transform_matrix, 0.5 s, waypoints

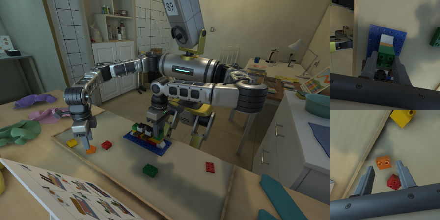R 546 -199 57, 0 0 -100, -71 -70 0, 45. L 356 26 91, 0 0 -100, 100 -1 0, 30. Base. Camera 802 302 493, -76 -43 -49, -51 86 5
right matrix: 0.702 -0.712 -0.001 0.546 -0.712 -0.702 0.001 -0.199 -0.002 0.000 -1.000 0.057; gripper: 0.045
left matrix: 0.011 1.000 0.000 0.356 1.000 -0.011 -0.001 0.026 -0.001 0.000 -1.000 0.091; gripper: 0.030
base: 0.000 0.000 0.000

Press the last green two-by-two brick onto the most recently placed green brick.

right matrix: 0.701 -0.713 -0.004 0.546 -0.713 -0.701 0.002 -0.195 -0.004 0.001 -1.000 0.029
left matrix: 0.005 1.000 0.000 0.356 1.000 -0.005 0.002 0.026 0.002 0.000 -1.000 0.089; gripper: 0.000
